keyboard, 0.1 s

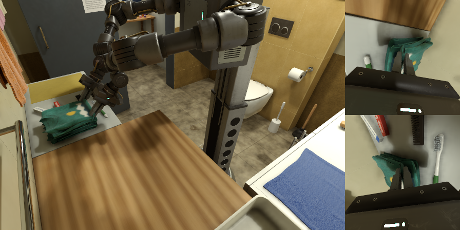R -457 558 838, -49 70 -52, 56 71 43, 7. L -367 557 723, -62 70 -35, -56 -71 -43, 7. Base. Camera 1513, 0 62 79, 100 0 0

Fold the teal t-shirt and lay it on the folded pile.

R> z20 L> z20
